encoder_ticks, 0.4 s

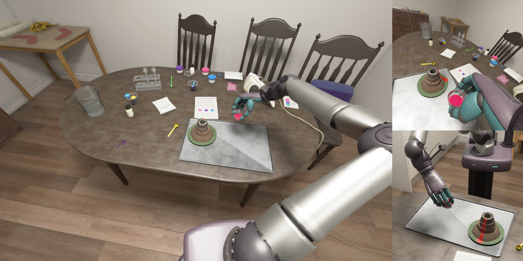R joints 63 57 68 79 -12 56 -34, 586 -93 158, -20 35 -92, 87 50 0, 35, tips 16 21 124, 21 71 126, 3 71 126, -13 65 122, -28 67 109. Torso joints 569. Camera 21 146 693, 66 -5 -75, -7 -100 0
2769,2699,2819,2946,1915,2687,1662,35,16,21,124,21,71,126,3,71,126,-13,65,122,-28,67,109,569

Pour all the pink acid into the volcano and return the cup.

2688,2643,2808,3009,1874,2573,1746,21,16,32,122,21,64,124,4,67,125,-13,65,122,-28,67,109,570
